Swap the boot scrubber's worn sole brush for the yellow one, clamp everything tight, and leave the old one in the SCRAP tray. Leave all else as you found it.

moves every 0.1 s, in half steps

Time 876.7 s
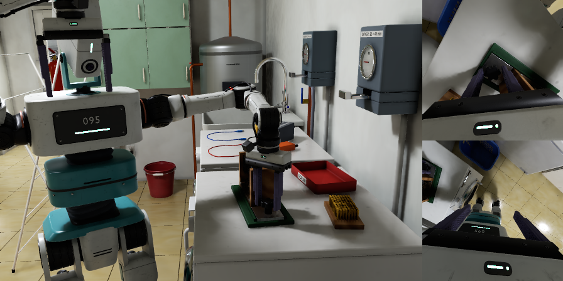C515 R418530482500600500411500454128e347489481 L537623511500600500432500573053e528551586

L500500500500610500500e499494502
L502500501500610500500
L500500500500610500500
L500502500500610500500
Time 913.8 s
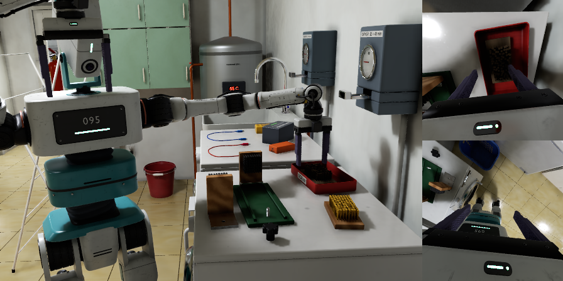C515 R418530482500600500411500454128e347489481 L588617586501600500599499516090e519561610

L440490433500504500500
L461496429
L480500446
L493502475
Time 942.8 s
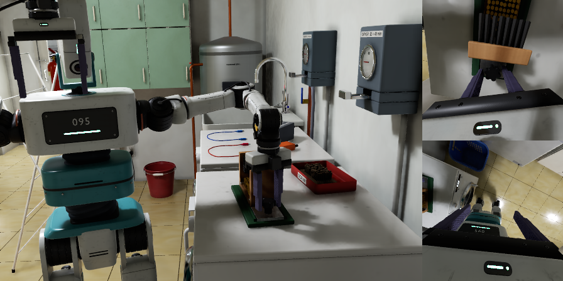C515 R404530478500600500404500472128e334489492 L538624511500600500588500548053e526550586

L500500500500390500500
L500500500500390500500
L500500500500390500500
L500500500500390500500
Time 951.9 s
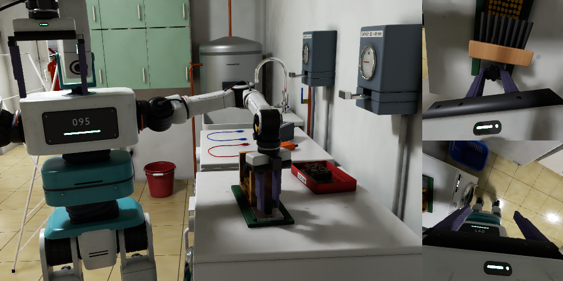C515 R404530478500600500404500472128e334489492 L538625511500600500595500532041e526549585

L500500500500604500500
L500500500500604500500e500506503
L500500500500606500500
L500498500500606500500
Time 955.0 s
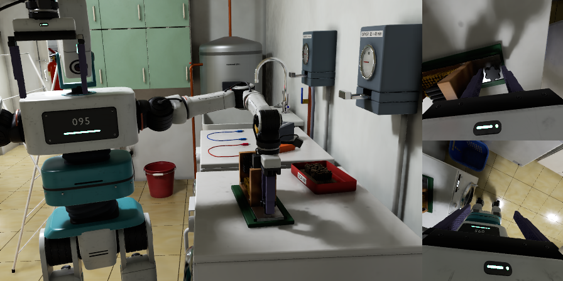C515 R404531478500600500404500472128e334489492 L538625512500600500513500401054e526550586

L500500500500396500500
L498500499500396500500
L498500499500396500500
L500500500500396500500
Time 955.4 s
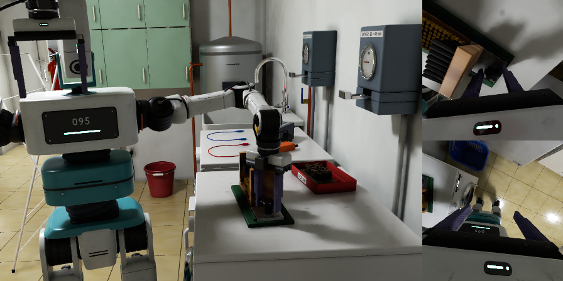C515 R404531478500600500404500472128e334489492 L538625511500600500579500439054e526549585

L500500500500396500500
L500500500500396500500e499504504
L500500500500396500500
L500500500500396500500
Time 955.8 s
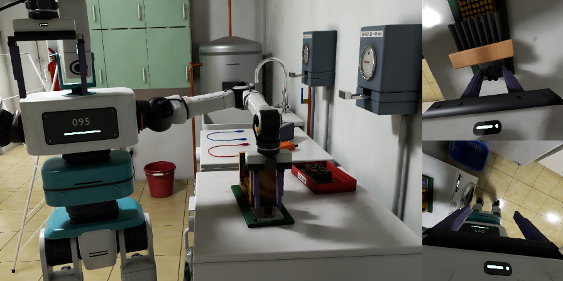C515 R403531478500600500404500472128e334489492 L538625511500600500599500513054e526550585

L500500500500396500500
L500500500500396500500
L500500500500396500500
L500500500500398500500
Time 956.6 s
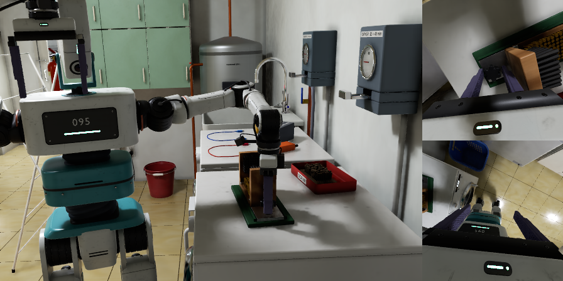C515 R404530478500600500404500472128e334489492 L538625511500600500514500599054e526549585

hold
L500500500500500500460
L500500500500500500460
L500500500500500500460
hold
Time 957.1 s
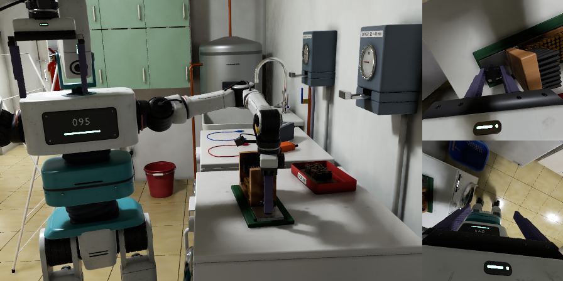C515 R404530478500600500404500472128e334489492 L538625511500600500513500599041e526549585

L500500500500500500490
L500500500500500500490
L500500500500508500490
L500500500500544500500
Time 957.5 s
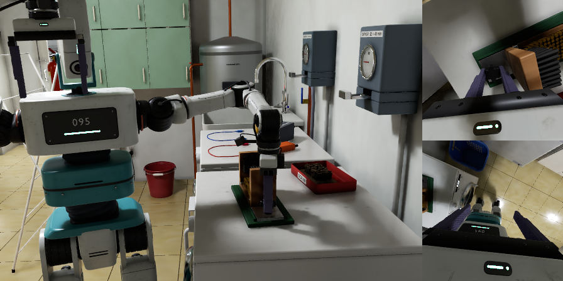C515 R404530478500600500404500472128e334489492 L538625511500600500520500598041e526549585

L500500500500584500500e500506503
L500500500500600500500
L500500500500604500500
L500500500500604500500
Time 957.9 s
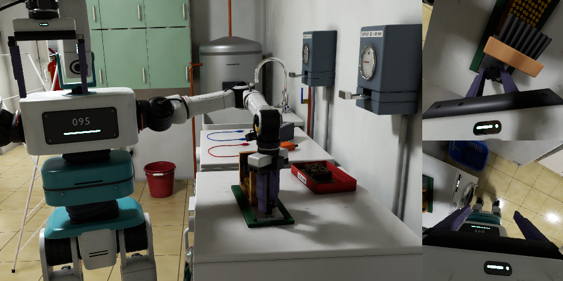C515 R404531478500600500404500472128e334489492 L538625512500600500581500558041e527550585

L500500500500604500500
L500500500500604500500
L500500500500604500500
L500500500500604500500
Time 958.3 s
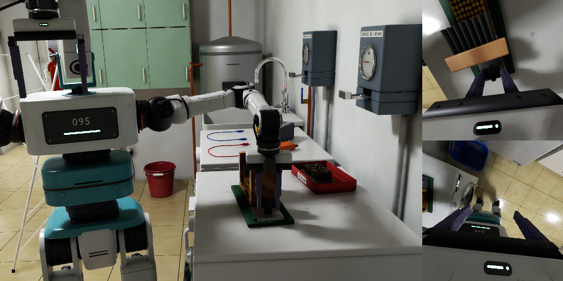C515 R404531478500600500404500472128e334489492 L538625512500600500599500484041e526549585

L500500500500604500500
L500500500500606500500
L500500500500606500500e500506503
L500500500500604500500
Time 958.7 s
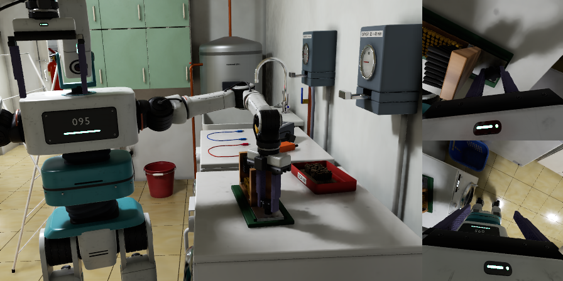C515 R404530478500600500404500472128e334489492 L538625511500600500557500418041e527550585

L500498500500604500500
L500498500500604500500
L500498500500604500500
L500498500500604500500
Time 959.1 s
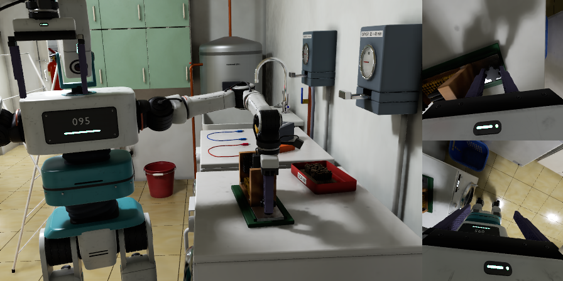C515 R404531478500600500404500472128e334489492 L538625511500600500482500402041e527550585

L500498500500604500500
L500498500500604500500
L500498500500602500500
L500498500500588500500
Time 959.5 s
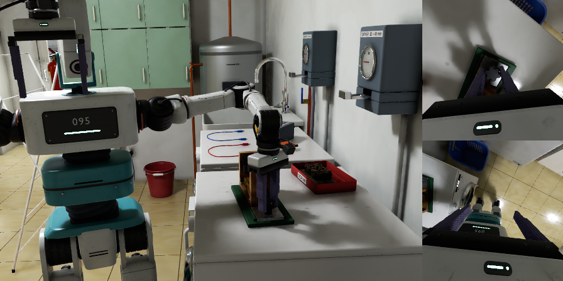C515 R404530478500600500404500472128e334489492 L538625511500600500419500441041e526550585

L500498500500568500513
L500500500500538500500e500508503
hold
hold
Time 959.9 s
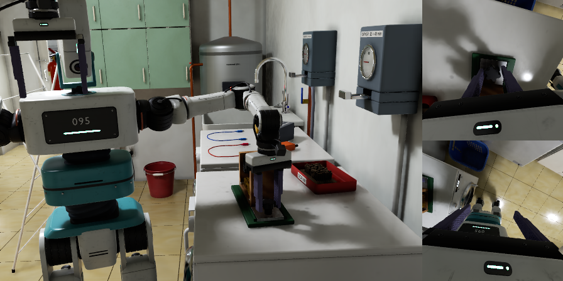C515 R404530478500600500404500472128e334489492 L538625511500600500407500462054e527551586

hold
hold
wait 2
L500500500500456500500
L500500500500412500500
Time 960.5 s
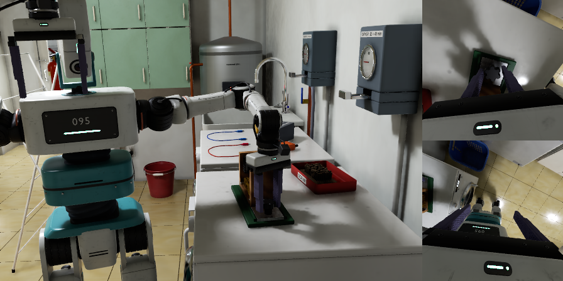C515 R404531478500600500404500472128e334489492 L538625511500600500419500442054e527551586

L500500500500398500500
L500500500500398500500
L500500500499396502500
L500500500499396502500
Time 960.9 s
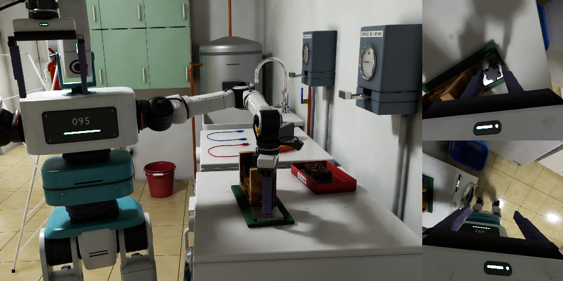C515 R404531478500600500404500472128e334489492 L538625512500600500483500401054e526550586

L500500500500396500500
L498500499500396500500
L498500499500396500500
L500500500500396500500
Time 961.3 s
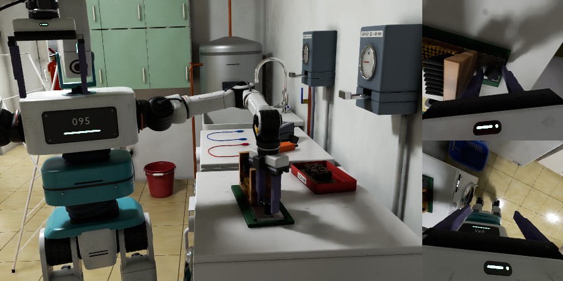C515 R404530478500600500404500472128e334489492 L538625511500600500558500419054e526549585

L500500500500396500500
L500500500499396502500e499506504
L500500500499396502500
L500500500500396500500
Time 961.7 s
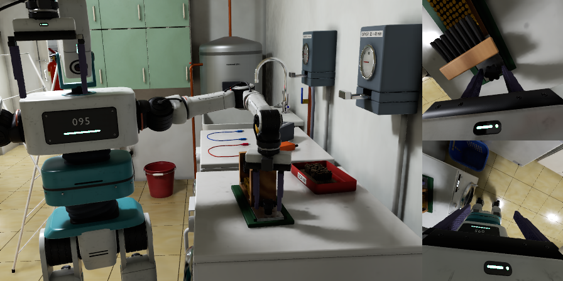C515 R404530478500600500404500472128e334489492 L538625511500600499599500484054e526550586

L500500500500396500500
L500500500500396500500
L500500500500396500500
L500500500500396500500
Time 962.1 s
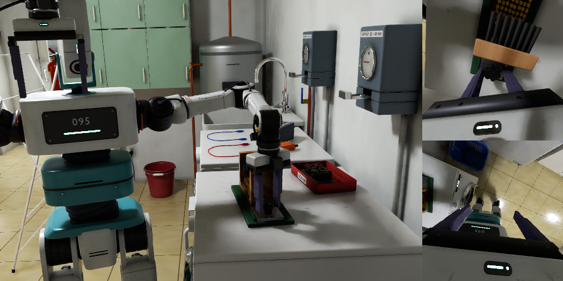C515 R404530478500600500404500472128e334489492 L538625511500600500581500559054e526550586

L500500500500396500500
L500500500500398500500
L500500500500412500500
L500500500500432500500
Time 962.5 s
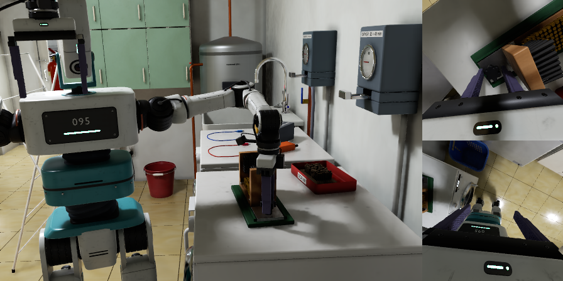C515 R404530478500600500404500472128e334489492 L538625511500600500524500597054e526549586

L500500500500462500500
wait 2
L500500500500500500460
L500500500500500500460
L500500500500500500460
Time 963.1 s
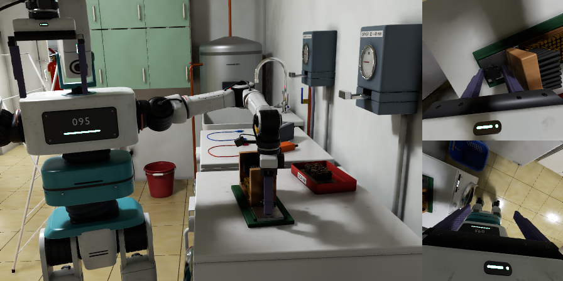C515 R404530478500600500404500472128e334489492 L538625511500600500513500599054e526549586

hold
L500500500500502500460
L500500500500502500490
L500502500500502500490
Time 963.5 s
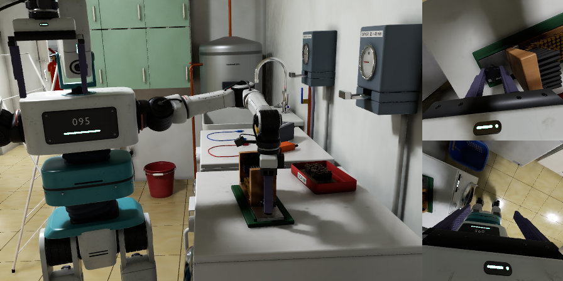C515 R404530478500600500404500472128e334489492 L538625511500600500514500599041e526549586

L500510500500516500490
L500520500500536500500
L500522500500560500500
L500522500500582500500
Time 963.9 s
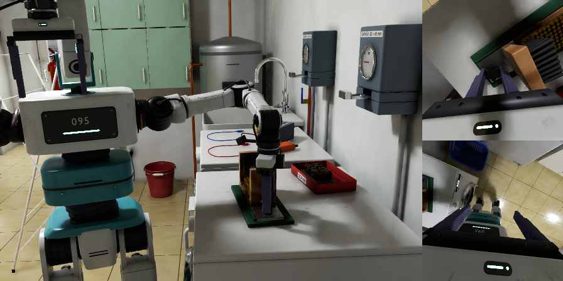C515 R403530478501600500404500472128e334489492 L538625511500600500538500592041e526549585

L500522500500592500500
L500522500500594500500e501508498
L500522500500594500500e501508498
L500522500500594500500e501506498
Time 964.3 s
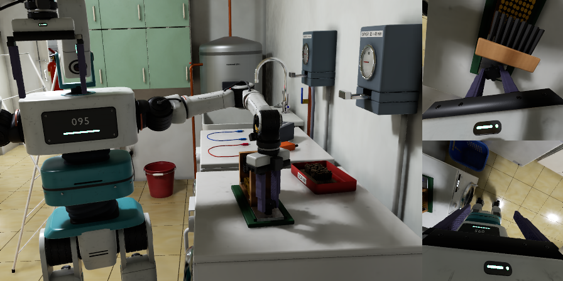C515 R403531478500600500404500472128e334489492 L538625511500600499588500547041e527550585

L500522500500594500500
L500522500500594500500
L500522500500582500500
L500522500500566500500
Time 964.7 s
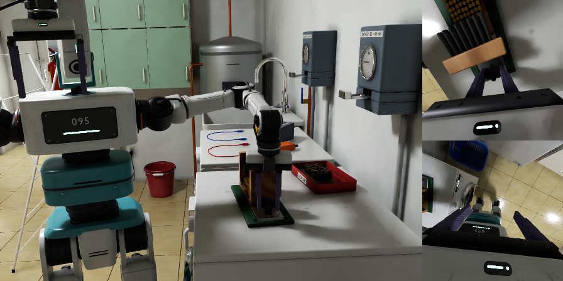C515 R403531478500600500404500472128e334489492 L538625511500600500598500482041e527550585

L500522500500540500500
hold
hold
L500522500500524500500
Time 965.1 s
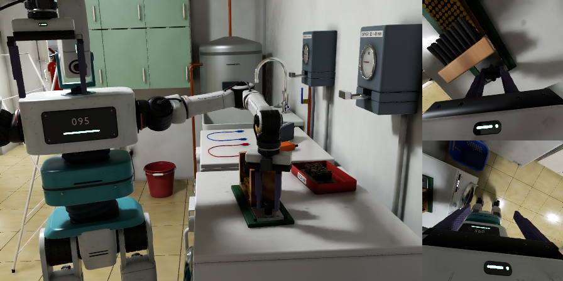C515 R403530478500600500404500472128e334489492 L538625511500600500594500467041e527550585

L500522500500544500500
L500522500500548500500
L500522500500544500500
L500520500500532500500
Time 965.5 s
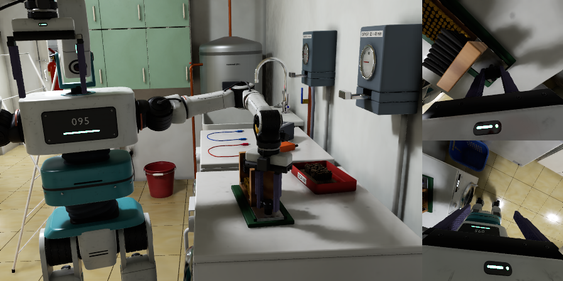C515 R403530478500600500404500472128e334489492 L538625511500600500582500443041e527550585

hold
hold
L500510500500510500513
L500496500
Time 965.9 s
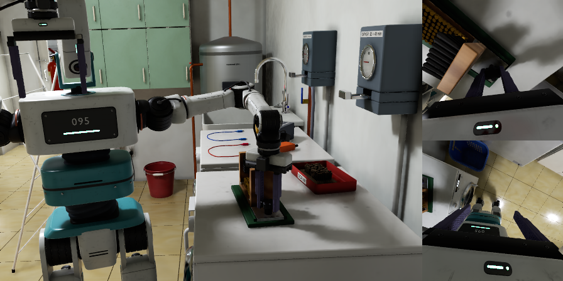C515 R403530478500600500404500472128e334489492 L538625511500600499580500440041e526550585

L500468500
L501434498
L502402491
L500408483
